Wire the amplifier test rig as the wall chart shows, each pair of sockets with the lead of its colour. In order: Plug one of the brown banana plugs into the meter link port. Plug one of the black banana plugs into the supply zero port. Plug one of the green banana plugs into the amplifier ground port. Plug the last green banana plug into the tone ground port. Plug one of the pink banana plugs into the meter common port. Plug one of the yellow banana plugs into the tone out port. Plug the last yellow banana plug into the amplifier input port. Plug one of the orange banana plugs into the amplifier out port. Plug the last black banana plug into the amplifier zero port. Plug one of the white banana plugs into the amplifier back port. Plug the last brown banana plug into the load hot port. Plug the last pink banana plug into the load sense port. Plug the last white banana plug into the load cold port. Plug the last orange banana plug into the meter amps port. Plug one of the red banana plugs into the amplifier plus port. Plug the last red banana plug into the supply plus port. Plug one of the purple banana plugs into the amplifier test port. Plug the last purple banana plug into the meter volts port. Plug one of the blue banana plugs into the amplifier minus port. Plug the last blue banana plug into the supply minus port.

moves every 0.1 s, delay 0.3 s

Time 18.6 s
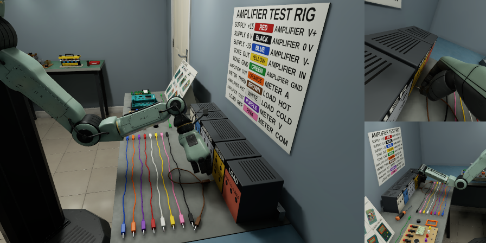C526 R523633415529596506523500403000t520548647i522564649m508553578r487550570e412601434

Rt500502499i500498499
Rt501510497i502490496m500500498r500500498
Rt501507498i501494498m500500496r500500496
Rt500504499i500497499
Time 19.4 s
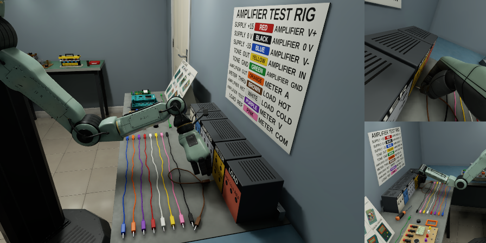C526 R523633415529596506523500403000t519549648i522564650m508552586r487548576e412601434

R490497491500500504500t500493500
R497499497
R500500500500500501500
hold
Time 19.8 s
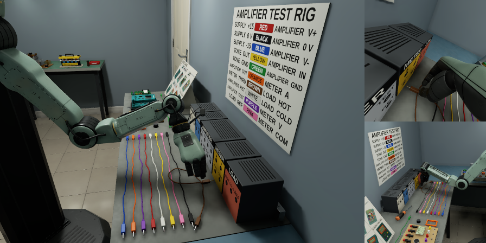C526 R516631410521597507524502403003t519541648i521572650m508552589r487548579e411603431

hold
hold
hold
R500500497504500501500
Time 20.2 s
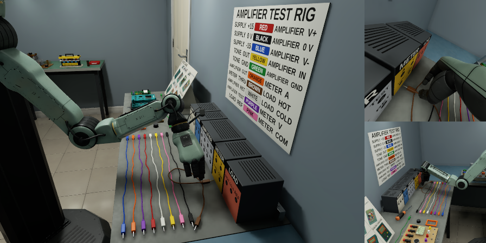C526 R515631409520598508523503403006t519538648i521574650m508552590r486548580e411602431

R501501494509500502500
R502502491513500503500
R502502491515500504500
R502501491515500504500
R502502491514500504500
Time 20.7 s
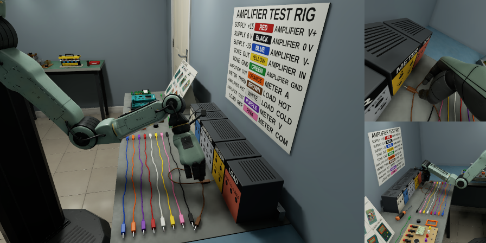C526 R515631408518597516523512403006t519538648i521574650m508552590r486548580e412601429

R502501493511500503500
R501500495507500501500
R500500498
hold
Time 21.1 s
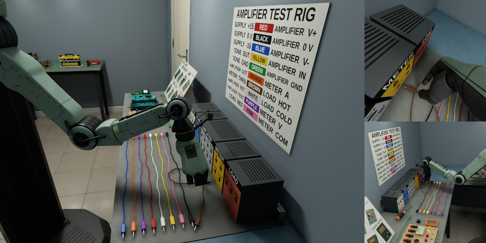C526 R516632405512592537522534408006t519538648i521574650m508552590r486548580e417598422

hold
hold
hold
hold
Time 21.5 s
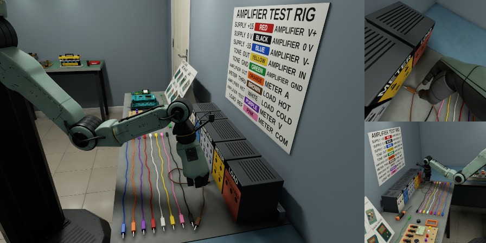C526 R516632404511591541522538410006t519538648i521574650m508552590r486548580e418596419

hold
R503502505495500499500t500497500i499503500
R505505509489501498500
R507508513485502497500
R508510515483502496500
R507512514483502496500i500501500
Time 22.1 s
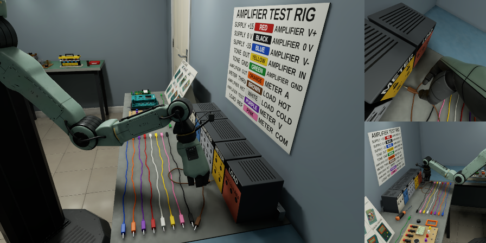C526 R517633405512592536522533408008t519536648i521576650m508552590r486548580e418597421

R506513511486501496500
R504514507492501497500
R501515503497501499500
R500510501499500500500
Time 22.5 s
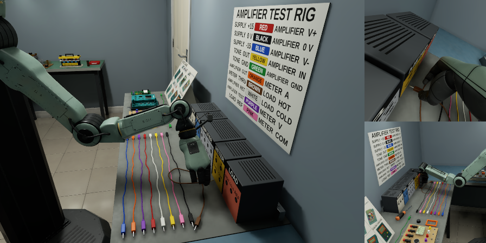C526 R520637410518598512520509402011t519535648i521577650m508552590r486548580e416599429

hold
hold
R500503500t500503500i500498500
R500501500t500504500i500496500
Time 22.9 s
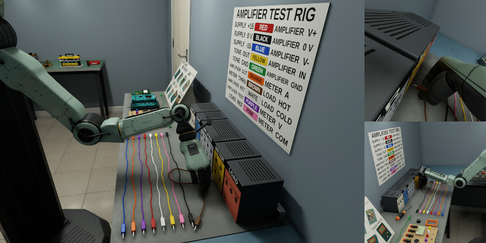C526 R521641411520598506520502402010t519535648i521577650m508552590r486548580e415599432

hold
R500501501t500503500i501495500
Rt500503500i501495500
Rt500503500i501495500
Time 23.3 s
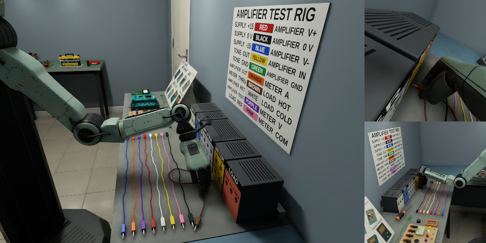C526 R521641411520598506520502402008t519537648i521576650m508552590r486548580e415599432

Rt500503500i500494500
Rt500503500i500494500
Rt500499500i500497499
Rt501507498i502492497m500500498r500500499
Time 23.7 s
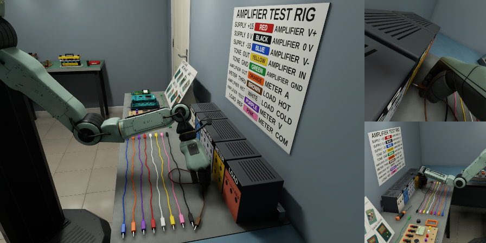C526 R521641411520598507520503402002t519541648i522571651m508552590r486548580e415599432

Rt502514495i503486494m500499496r500500496
Rt502520493i503482493
Rm500500496r500500496
Rt502513496i502488496m500500496r500500497
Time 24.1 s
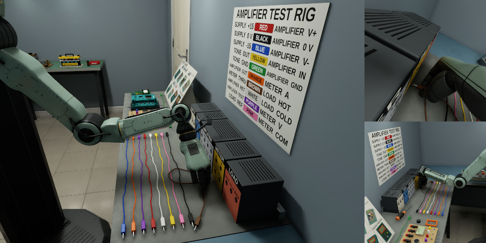C526 R521641411520598507520503402000t519541649i522568650m508552589r486548579e415599432

Rt502508498i501494498m500500496r500500497
Rm500500496r500501497
R498496500500501499500m500500496r500501497
R495486502500504497500m500500496r500501497
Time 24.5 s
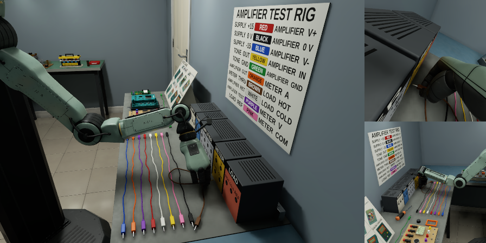C526 R521641411520598507520503402000t519542648i522567650m508552583r487548574e415599432

R491479504500506495500r500501497
R486480505500508495500i501492498m500501498r500501497
R488487505500508495500t502511497i502490497m500501498r500501498
R498496505500506496500t502513496i502488496m500502498r500501498
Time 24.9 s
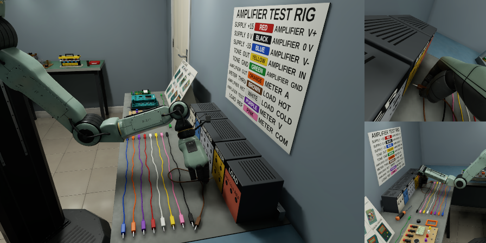C526 R520637412523597506516502401000t519542648i522568650m508552578r486550570e414600433

R505502505500504497500t502512496i502489496r500501499
Rt502508498i501493498
hold
hold
